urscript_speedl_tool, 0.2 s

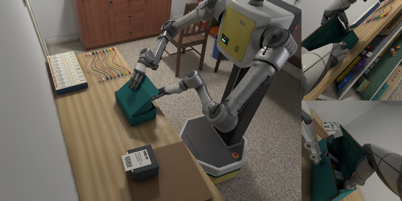R -71 803 947, -43 71 -56, 4 -61 -80, 90, tips 10 -2 134, 23 107 134, 6 102 135, -11 97 131. L 112 910 954, -24 97 -3, 96 24 10, 38, tips 30 -104 101, 29 -155 104, 5 -162 115, -19 -154 109. Base. Camera 911, 2 69 72, 100 -3 0

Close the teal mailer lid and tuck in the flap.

speedl(in_tool([-0.002, -0.002, -0.002, 0.00, 0.00, 0.00]), a=5) # right
rq_move(40) # right
set_thumb([0.000, 0.000, 0.000]) # right
set_index([0.000, 0.000, 0.000]) # right
set_middle([0.000, 0.000, 0.000]) # right
set_ring([0.000, 0.000, 0.000]) # right
speedl(in_tool([0.000, 0.000, 0.000, 0.00, 0.00, 0.00]), a=5) # left
rq_move(162) # left
set_thumb([0.000, 0.000, 0.000]) # left
set_index([0.000, 0.000, 0.000]) # left
set_middle([0.001, -0.002, -0.002]) # left
set_ring([0.002, -0.004, -0.003]) # left
set_base([0.000, 0.000, 0.00])
